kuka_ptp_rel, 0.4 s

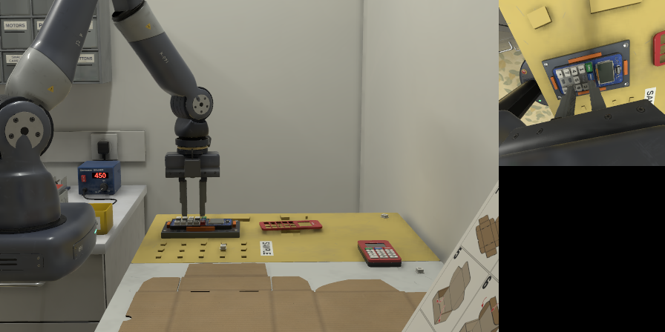R joints -35 36 108 0 37 121, 357 208 53, 0 0 -100, 100 6 0, 26. Torso joints 517. Base. Camera 467 -1240 393, 1 99 -17, 100 -1 -1

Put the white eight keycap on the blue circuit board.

PTP_REL {A1 9.35, A2 -0.65, A3 0.58, A4 -0.46, A5 -0.39, A6 -43.75}
GRIP(28.2)
